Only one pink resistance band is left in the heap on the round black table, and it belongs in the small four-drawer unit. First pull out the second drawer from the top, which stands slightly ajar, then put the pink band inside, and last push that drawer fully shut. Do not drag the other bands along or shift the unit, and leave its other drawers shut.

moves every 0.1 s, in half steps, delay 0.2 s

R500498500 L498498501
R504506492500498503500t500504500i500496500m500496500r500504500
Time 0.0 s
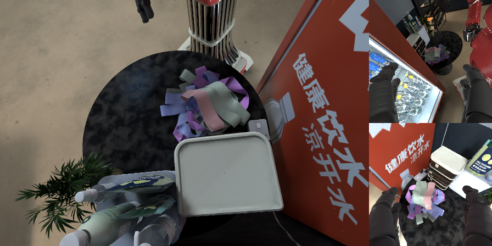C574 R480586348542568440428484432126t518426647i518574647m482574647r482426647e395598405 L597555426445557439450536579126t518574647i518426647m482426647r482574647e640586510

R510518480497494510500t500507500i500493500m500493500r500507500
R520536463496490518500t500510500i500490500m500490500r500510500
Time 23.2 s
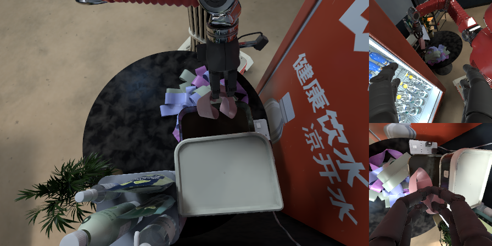C574 R509614301504593463509462408000t519497646i518506648m482507647r482492647e434575358 L597555426445557439450536579126t518574647i518426647m482426647r482574647e640586510

hold
hold
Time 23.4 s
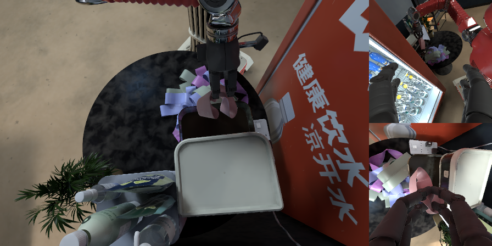C574 R509614301504593463509462408000t519497646i518506648m482507647r482492647e434575358 L597555426445557439450536579126t518574647i518426647m482426647r482574647e640586510

hold
hold
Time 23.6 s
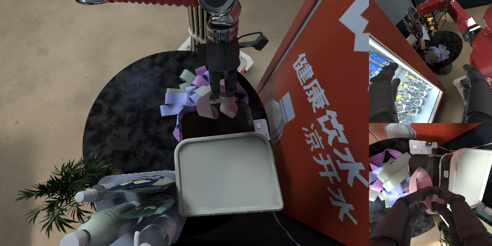C574 R509614301504593463509462408000t519497646i518506648m482507647r482492647e434575358 L597555426445557439450536579126t518574647i518426647m482426647r482574647e640586510

hold
hold
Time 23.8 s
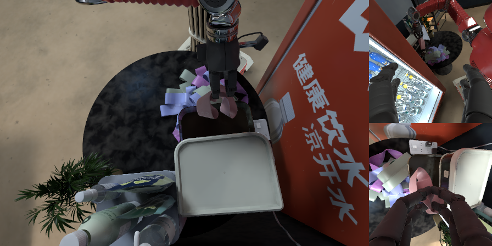C574 R509614301504593463509462408000t519497646i518506648m482507647r482492647e434575358 L597555426445557439450536579126t518574647i518426647m482426647r482574647e640586510

hold
hold
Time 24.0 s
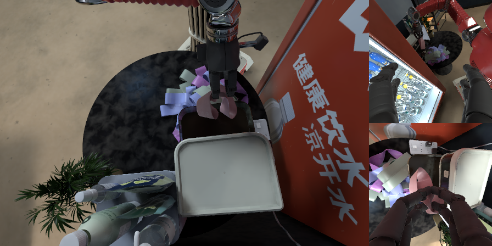C574 R509614301504593463509462408000t519497646i518506648m482507647r482492647e434575358 L597555426445557439450536579126t518574647i518426647m482426647r482574647e640586510

hold
hold
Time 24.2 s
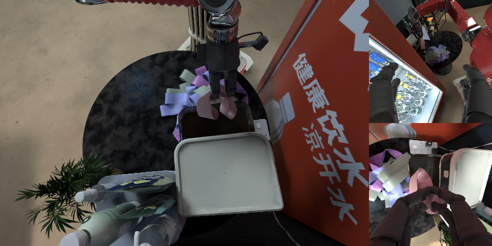C574 R509614301504593463509462408000t519497646i518506648m482507647r482492647e434575358 L597555426445557439450536579126t518574647i518426647m482426647r482574647e640586510

hold
hold
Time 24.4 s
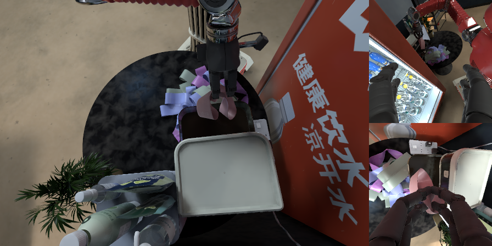C574 R509614301504593463509462408000t519497646i518506648m482507647r482492647e434575358 L597555426445557439450536579126t518574647i518426647m482426647r482574647e640586510

hold
hold
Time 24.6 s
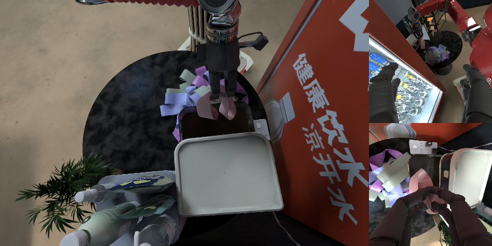C574 R509614301504593463509462408000t519497646i518506648m482507647r482492647e434575358 L597555426445557439450536579126t518574647i518426647m482426647r482574647e640586510

hold
hold
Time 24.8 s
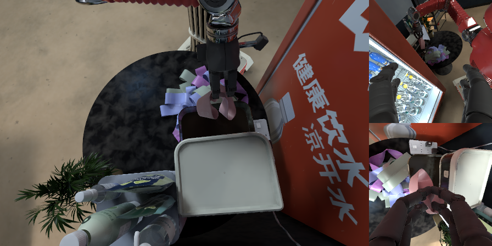C574 R509614301504593463509462408000t519497646i518506648m482507647r482492647e434575358 L597555426445557439450536579126t518574647i518426647m482426647r482574647e640586510

hold
hold
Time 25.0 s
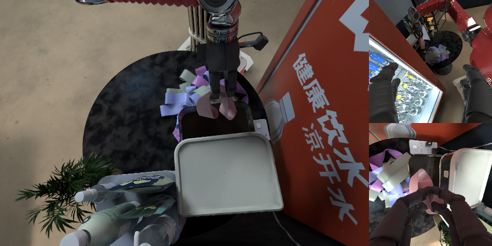C574 R509614301504593463509462408000t519497646i518506648m482507647r482492647e434575358 L597555426445557439450536579126t518574647i518426647m482426647r482574647e640586510

R498516497503500500500
R494538489
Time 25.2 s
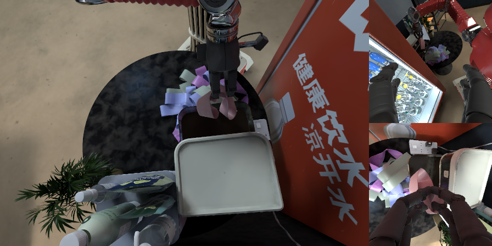C574 R509614301504593463509462408000t519497646i518506648m482507647r482492647e434575358 L597555426445557439450536579126t518574647i518426647m482426647r482574647e640586510

R493558483503500500500
R491566482
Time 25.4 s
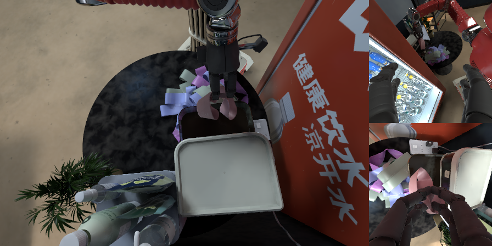C574 R509617301504593464509464407000t519497646i518506648m482507647r482492647e434576357 L597555426445557439450536579126t518574647i518426647m482426647r482574647e640586510

R491566482503500500500
R489560481503500500500
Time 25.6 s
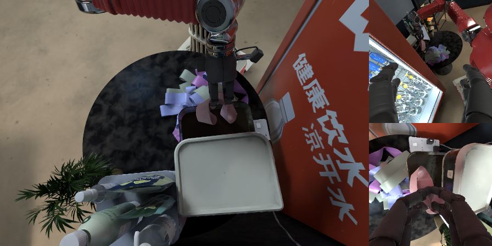C574 R508624299504593464509464407000t519497646i518506648m482507647r482492647e433579356 L597555426445557439450536579126t518574647i518426647m482426647r482574647e640586510

R484556482
R483552483502500499500
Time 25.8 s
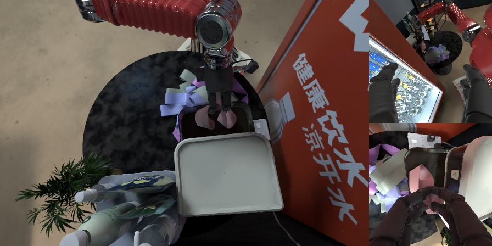C574 R507631297503594466509466407000t519497646i518506648m482507647r482492647e432583354 L597555426445557439450536579126t518574647i518426647m482426647r482574647e640586510

R481550481503500500500
R481548481
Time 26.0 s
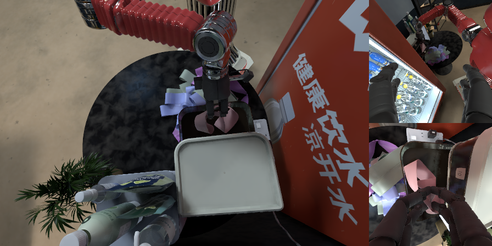C574 R505637295503594466509466406000t519497646i518506648m482507647r482492647e431587353 L597555426445557439450536579126t518574647i518426647m482426647r482574647e640586510

R484542485
R486536488
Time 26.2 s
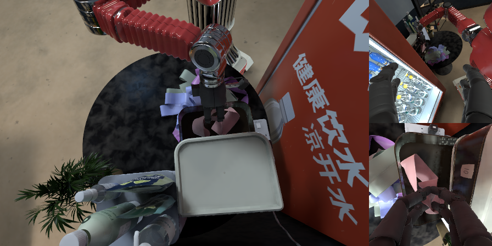C574 R504643292503594467509467406000t519497646i518506648m482507647r482492647e430591352 L597555426445557439450536579126t518574647i518426647m482426647r482574647e640586510

R490532490
R491530492
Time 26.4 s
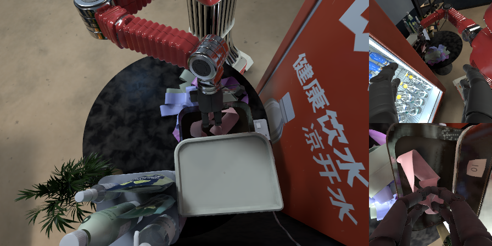C574 R502647291503595468509467406000t519497646i518506648m482507647r482492647e430595352 L597555426445557439450536579126t518574647i518426647m482426647r482574647e640586510

R491528494
R492524496t500526483i500460471m500460472r500540472
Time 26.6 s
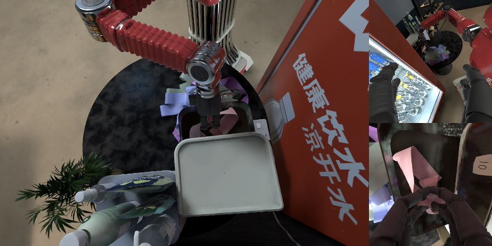C574 R501651290503594467509467406000t519497646i518506648m482507647r482492647e429597351 L597555426445557439450536579126t518574647i518426647m482426647r482574647e640586510

R496512498t500517489i500471481m500471481r500530481
Rt500499497i500494494m500493494r500507494
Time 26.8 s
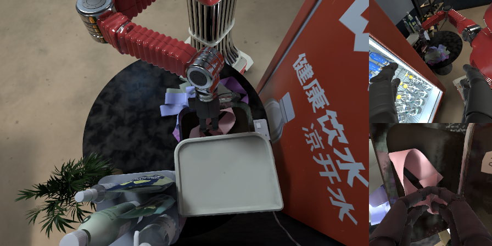C574 R500654289503594467509467406000t519497646i518506648m482507647r482492647e429598351 L597555426445557439450536579126t518574647i518426647m482426647r482574647e640586510

Rt500485500i500512499m500511499r500490499
Rt500485501i500515500m500513500r500487500
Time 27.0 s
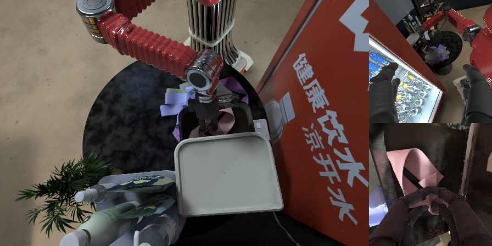C574 R500655289503594467509467406000t519496646i518506647m482507647r482492647e428598351 L597555426445557439450536579126t518574647i518426647m482426647r482574647e640586510

Rm500515501r500486501
Rm500507501r500493501
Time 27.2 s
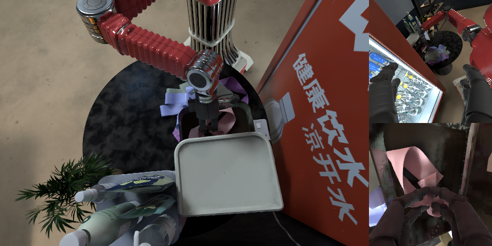C574 R500655289503594467509467406005t519488646i518509645m482511646r482489645e428598351 L597555426445557439450536579126t518574647i518426647m482426647r482574647e640586510

Rm500502500r500498500
Rm500499500r500501500
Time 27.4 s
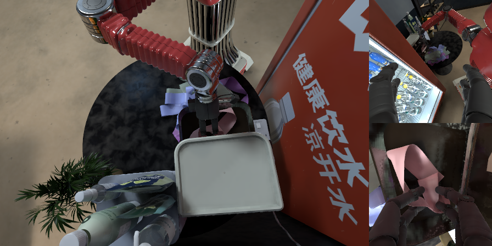C574 R500655289503594467509467406022t519481647i518519647m482520647r482480647e428598351 L597555426445557439450536579126t518574647i518426647m482426647r482574647e640586510

hold
hold
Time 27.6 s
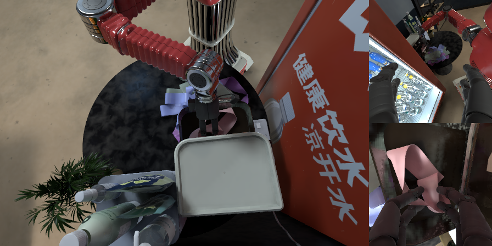C574 R500655289503594467509467406024t519480647i518520647m482521647r482479647e428598351 L597555426445557439450536579126t518574647i518426647m482426647r482574647e640586510

R498480501
R498462504
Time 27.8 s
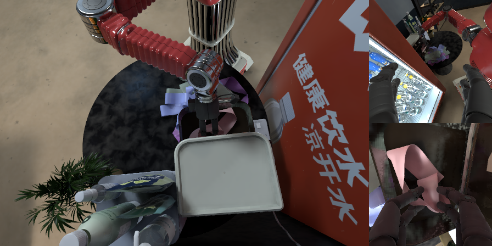C574 R500655289503594467509467406024t519480647i518520647m482520647r482480647e428598351 L597555426445557439450536579126t518574647i518426647m482426647r482574647e640586510

R498448511
R499442518
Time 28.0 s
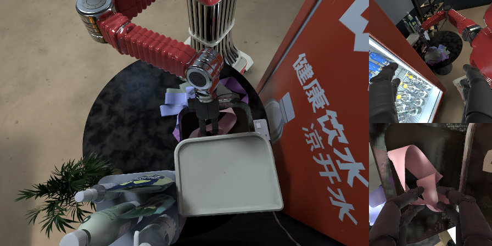C574 R500653289503594467509467406024t519480647i518520647m482520647r482480647e428598352 L597555426445557439450536579126t518574647i518426647m482426647r482574647e640586510

R497452540497498500500
R497466560492498499500
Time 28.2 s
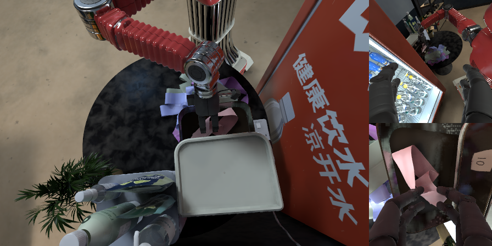C574 R500648290503594467509467406024t519480647i518520647m482520647r482480647e428596352 L597555426445557439450536579126t518574647i518426647m482426647r482574647e640586510

R495480574492500499500
R493486575492500499500
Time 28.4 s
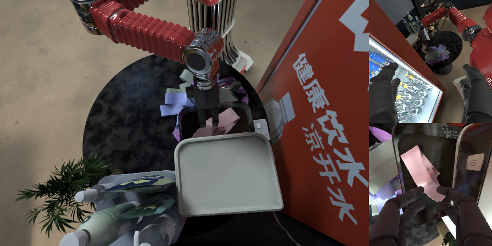C574 R500643295504594466510466407024t519480647i518520647m482520647r482480647e427593354 L597555426445557439450536579126t518574647i518426647m482426647r482574647e640586510

R495492561494500499500
R496496542497500500500
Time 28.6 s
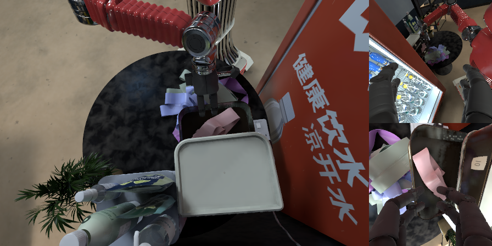C574 R499642303504592462509462408024t519480647i518520647m482520647r482480647e424589359 L597555426445557439450536579126t518574647i518426647m482426647r482574647e640586510

R500498520
hold
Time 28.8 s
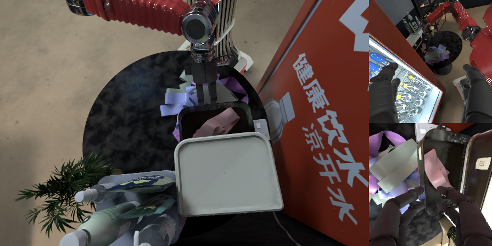C574 R499641308504592460510460409024t519480647i518520647m482520647r482480647e421585363 L597555426445557439450536579126t518574647i518426647m482426647r482574647e641586510

R498498501
hold
